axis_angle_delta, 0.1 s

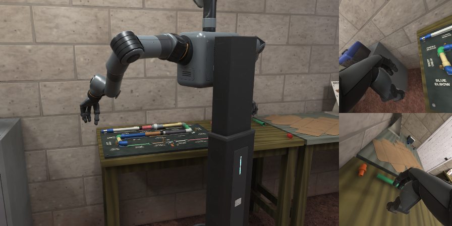R 267 -675 77, -1 1 -100, -63 -78 0, 50, tips 17 13 124, 27 80 124, 6 80 125, -13 40 67. L 385 455 185, 0 1 -100, -99 -14 0, 56, tips 16 -11 123, 27 -83 124, 6 -83 124, -13 -40 67. Base. Camera -902 1036 543, 75 -62 -23, -64 -77 0

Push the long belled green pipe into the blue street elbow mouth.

right position: -1.4 -4.7 0.0; rotation: -0.06 0.02 1.00 7.0; thumb: 0.0 0.0 0.0; index: 0.0 0.0 0.0; middle: 0.0 0.0 0.0; ring: 0.0 0.0 0.0
left position: 0.0 0.0 0.0; gripper: 5.6; thumb: 0.0 0.0 0.0; index: 0.0 0.0 0.0; middle: 0.0 0.0 0.0; ring: 0.0 0.0 0.0
base: 0.0 0.0 0.0
